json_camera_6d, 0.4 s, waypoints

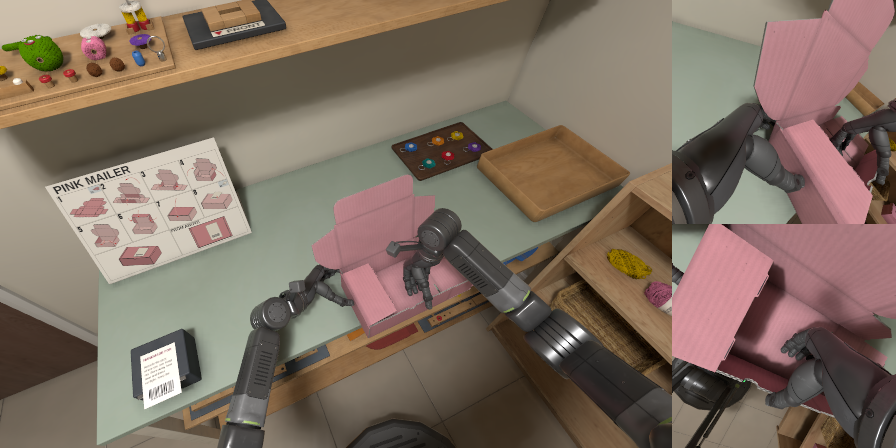R 210 183 822, 16 96 22, -23 -18 96, 71, tips 14 1 125, 21 87 127, 4 88 125, -12 89 122, -27 90 109. L 29 154 835, 90 21 37, 10 74 -67, 90, tips 15 6 122, 21 -94 127, 4 -104 125, -13 -105 121, -28 -103 103. Base. Camera 1640, -4 -59 -80
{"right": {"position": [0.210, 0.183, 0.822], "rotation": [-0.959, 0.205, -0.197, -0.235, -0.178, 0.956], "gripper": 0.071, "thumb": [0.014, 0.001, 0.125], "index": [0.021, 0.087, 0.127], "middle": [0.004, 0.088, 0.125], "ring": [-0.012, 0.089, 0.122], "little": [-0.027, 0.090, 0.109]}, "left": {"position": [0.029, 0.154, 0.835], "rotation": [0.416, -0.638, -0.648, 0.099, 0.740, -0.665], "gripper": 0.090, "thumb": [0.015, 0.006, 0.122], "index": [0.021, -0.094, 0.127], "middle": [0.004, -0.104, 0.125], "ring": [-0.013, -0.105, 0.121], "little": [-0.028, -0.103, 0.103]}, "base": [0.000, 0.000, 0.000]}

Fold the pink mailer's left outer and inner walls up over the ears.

{"right": {"position": [0.211, 0.187, 0.825], "rotation": [-0.959, 0.203, -0.196, -0.231, -0.166, 0.959], "gripper": 0.051, "thumb": [0.015, 0.020, 0.125], "index": [0.021, 0.085, 0.127], "middle": [0.004, 0.086, 0.125], "ring": [-0.012, 0.088, 0.122], "little": [-0.027, 0.090, 0.109]}, "left": {"position": [0.032, 0.154, 0.836], "rotation": [0.418, -0.638, -0.647, 0.097, 0.740, -0.666], "gripper": 0.089, "thumb": [0.019, 0.006, 0.123], "index": [0.022, -0.091, 0.128], "middle": [0.004, -0.104, 0.125], "ring": [-0.012, -0.105, 0.122], "little": [-0.028, -0.103, 0.103]}, "base": [0.000, 0.000, 0.000]}
